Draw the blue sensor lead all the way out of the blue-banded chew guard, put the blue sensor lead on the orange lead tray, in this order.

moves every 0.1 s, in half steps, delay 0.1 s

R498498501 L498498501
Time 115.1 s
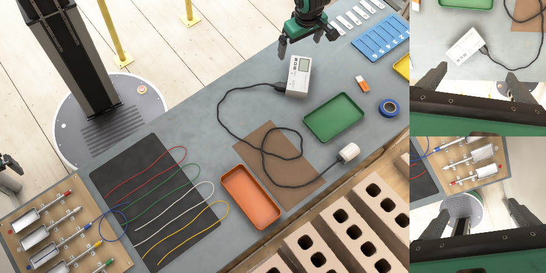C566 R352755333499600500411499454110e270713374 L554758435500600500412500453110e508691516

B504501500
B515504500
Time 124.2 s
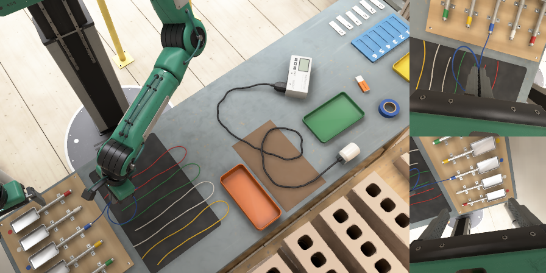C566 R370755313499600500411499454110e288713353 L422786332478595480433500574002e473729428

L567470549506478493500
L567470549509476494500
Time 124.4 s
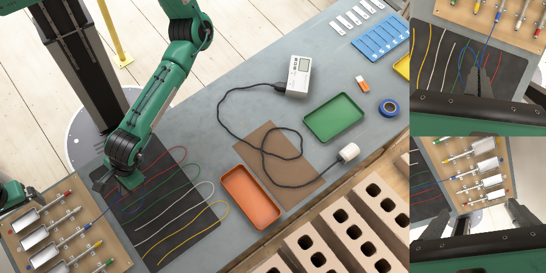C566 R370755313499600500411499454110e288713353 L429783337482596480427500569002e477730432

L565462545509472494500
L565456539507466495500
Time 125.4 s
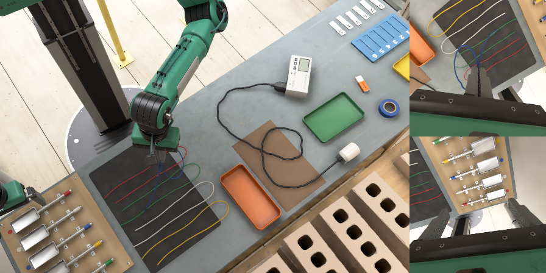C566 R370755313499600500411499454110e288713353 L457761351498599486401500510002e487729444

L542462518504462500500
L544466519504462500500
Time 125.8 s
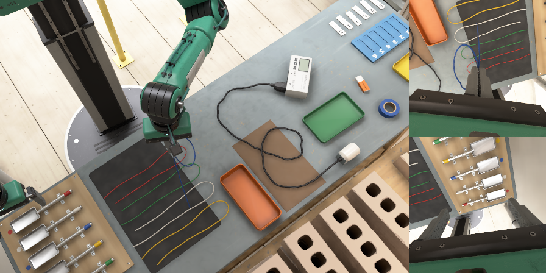C566 R370755313499600500411499454110e288713353 L466753355501599489402499482002e487730445

L549478519503462501500e516494509
L551482520501462502500e539482512
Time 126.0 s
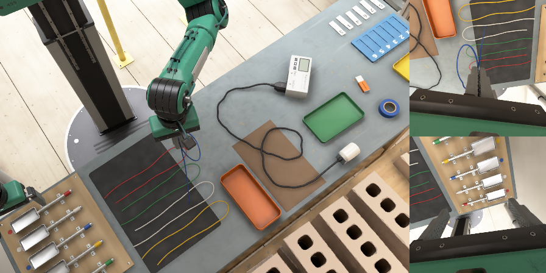C566 R370755313499600500411499454110e288713353 L471750357503600491406500467002e487730446

L556488523502460499500e556472516
L558492522502462499500e559468519
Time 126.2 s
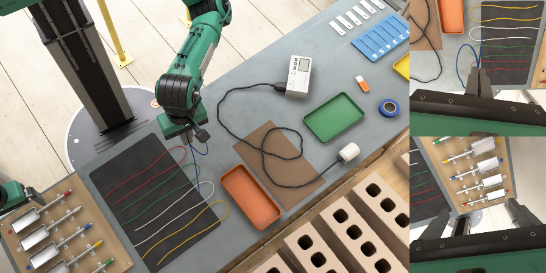C566 R370755313499600500411499454110e288713353 L476748359504600492411500454002e491728448

L558494522500462500500e558466522
L558494522500462500500e557462525
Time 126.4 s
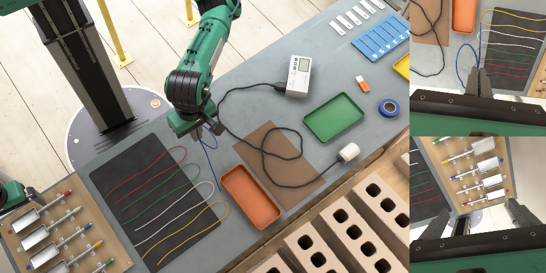C566 R370755313499600500411499454110e288713353 L482747361505600493419500441002e497725450

L557494525500460500500e557460525
L555496523500462500500e542470524
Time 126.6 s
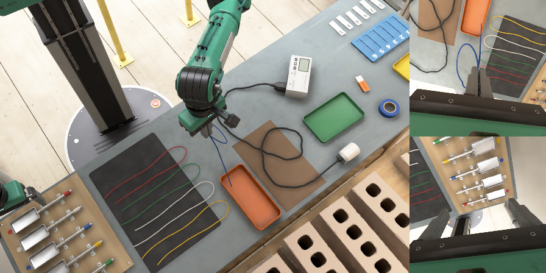C566 R370755313499600500411499454110e288713353 L489747363506600494428500430002e503721453

L546496518498468501500e523484519
L536496514498476501500e518486512
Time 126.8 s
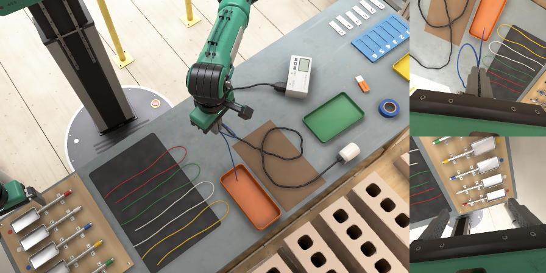C566 R370755313499600500411499454110e288713353 L495746365507600495439500421002e508717456

L518498508500488500500e513488506
hold
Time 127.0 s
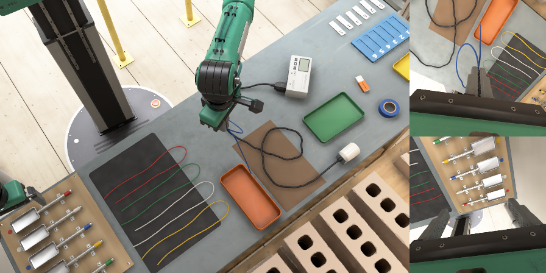C566 R370755313499600500411499454110e288713353 L499746367507600495447500415002e510716458

L499498503
hold
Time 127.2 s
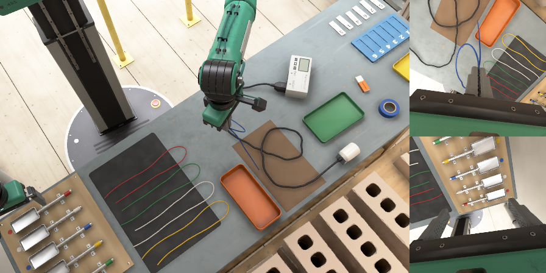C566 R370755313499600500411499454110e288713353 L500746367507600495448500414002e511715458

hold
hold
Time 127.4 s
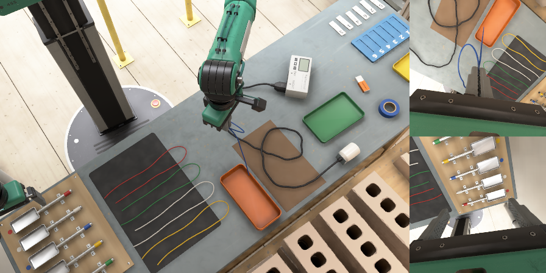C566 R370755313499600500411499454110e288713354 L500746367507600495448500415002e511715458

hold
hold
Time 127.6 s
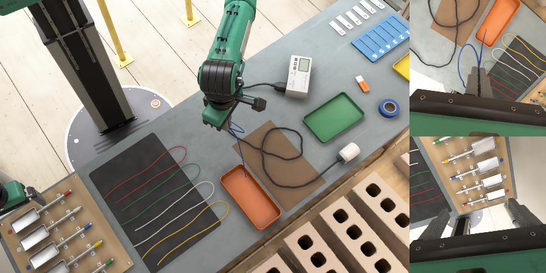C566 R370755313499600500411499454110e288713354 L500746367507600495448500415002e511715458

hold
hold
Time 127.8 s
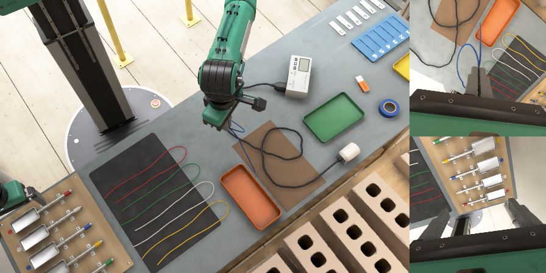C566 R370755313499600500411499454110e288713354 L500746367507600495448500415002e511715458

hold
hold
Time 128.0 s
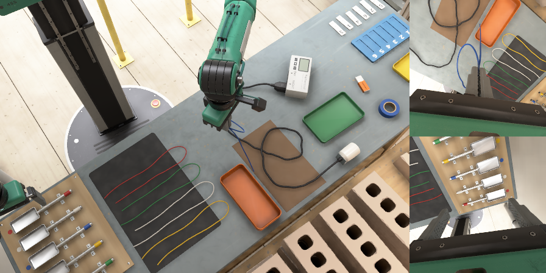C566 R370755313499600500411499454110e288713354 L500746367507600495448500415002e511715458

hold
hold
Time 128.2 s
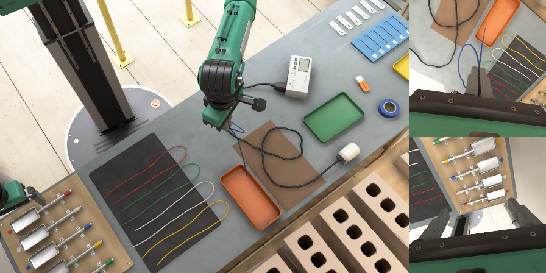C566 R370755313499600500411499454110e288713354 L500746367507600495448500415002e511715458

hold
hold
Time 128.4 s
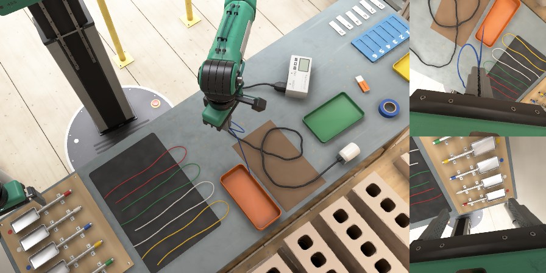C566 R370755313499600500411499454110e288713354 L500746367507600495448500415002e511715458

hold
hold
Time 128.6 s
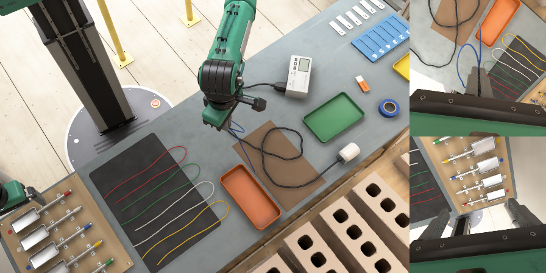C566 R370755313499600500411499454110e288713354 L500746367507600495448500415002e511715458

hold
hold
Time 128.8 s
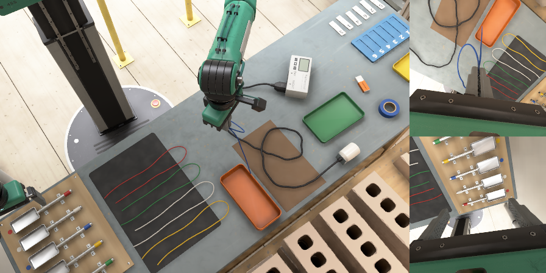C566 R370755313499600500411499454110e288713354 L500746367507600495448500415002e511715458

hold
hold
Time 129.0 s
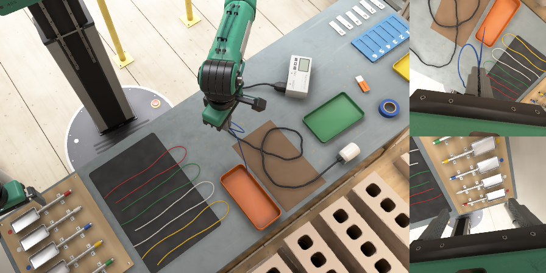C566 R370755313499600500411499454110e288713354 L500746367507600495448500415002e511715458

hold
hold
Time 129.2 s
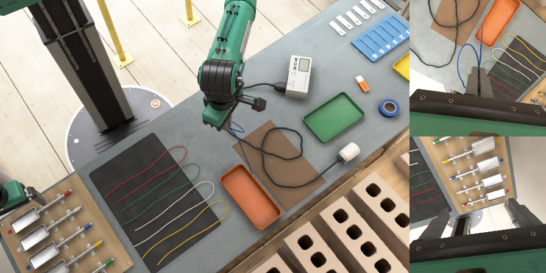C566 R370755313499600500411499454110e288713354 L500746367507600495448500415002e511715458

hold
hold
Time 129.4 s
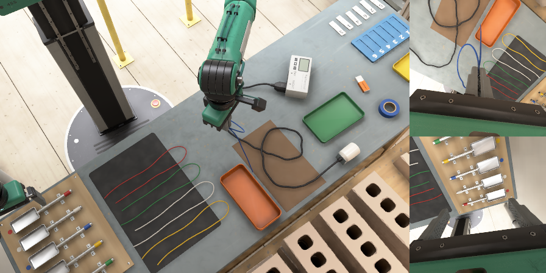C566 R370755313499600500411499454110e288713354 L500746367507600495448500415002e511715458

hold
hold
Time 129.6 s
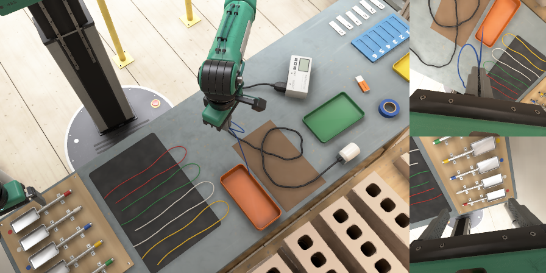C566 R370755313499600500411499454110e288713354 L500746367507600495448500415002e511715458

hold
hold
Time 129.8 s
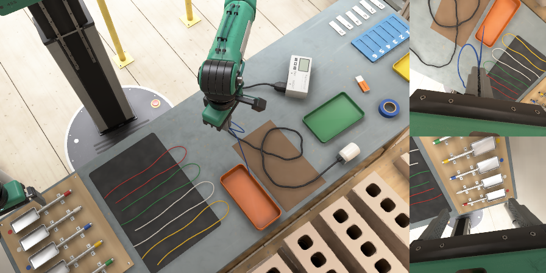C566 R370755313499600500411499454110e288713354 L500746367507600495448500415002e511715458

hold
hold
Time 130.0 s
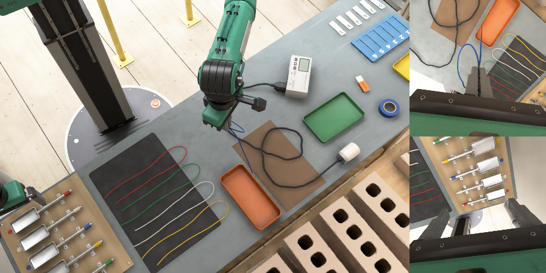C566 R370755313499600500411499454110e288713354 L500746367507600495448500415002e511715458

hold
hold
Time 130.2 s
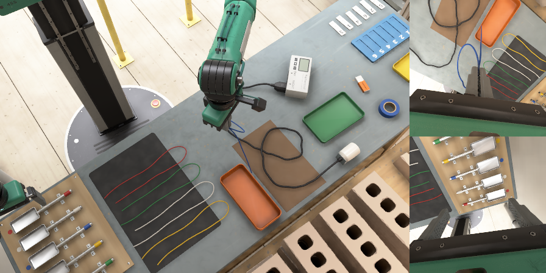C566 R370755313499600500411499454110e288713354 L500746367507600495448500415002e511715458

hold
hold
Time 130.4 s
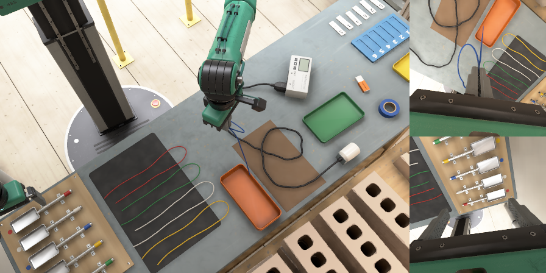C566 R370755313499600500411499454110e288713354 L500746367507600495448500415002e511715458

hold
hold
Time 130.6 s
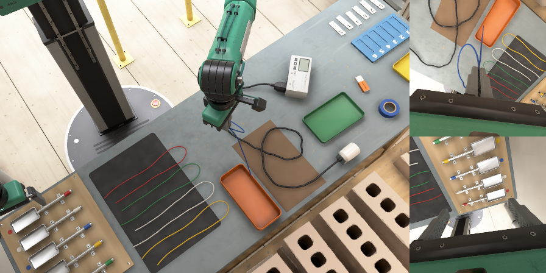C566 R370755313499600500411499454110e288713354 L500746367507600495448500415002e511715458

hold
hold
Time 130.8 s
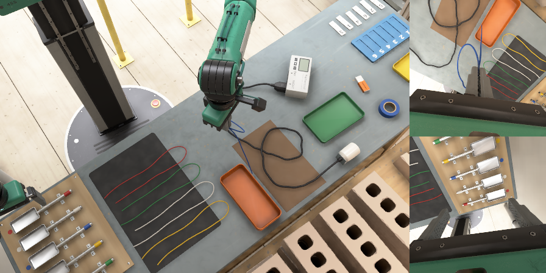C566 R370755313499600500411499454110e288713354 L500746367507600495448500415002e511715458

hold
hold
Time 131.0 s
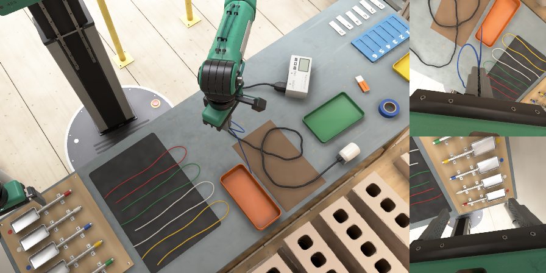C566 R370755313499600500411499454110e288713354 L500746367507600495448500415002e511715458

hold
hold
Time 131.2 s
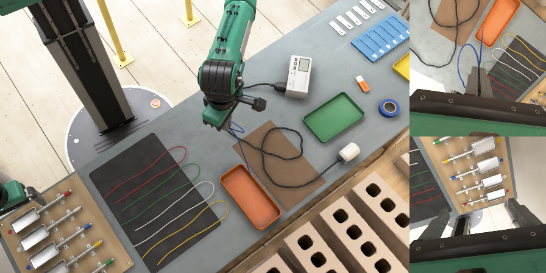C566 R370755313499600500411499454110e288713354 L500746367507600495448500415002e511715458

hold
hold
